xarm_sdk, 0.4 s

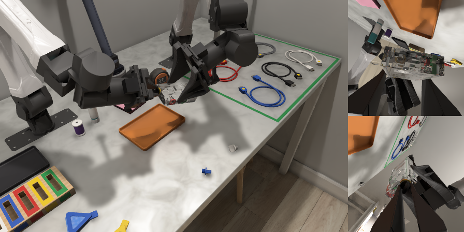R 325 -79 142, 25 94 -25, -61 35 71, 17. L 349 -27 127, -38 -81 -44, 92 -30 -24, 60. Camera 738 -427 513, -54 54 -64, 72 69 -2
right.set_servo_cartesian([324.9, -79.2, 141.9, 109.5, 41.5, 178.3])
right.set_gripper_position(188)
left.set_servo_cartesian([349.3, -27.2, 127.4, -151.0, 59.7, 97.4])
left.set_gripper_position(675)

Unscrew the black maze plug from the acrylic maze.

right.set_servo_cartesian([322.5, -78.9, 143.0, 194.5, 74.9, -89.1])
right.set_gripper_position(75)
left.set_servo_cartesian([349.5, -27.6, 127.5, -152.0, 60.1, 96.2])
left.set_gripper_position(560)
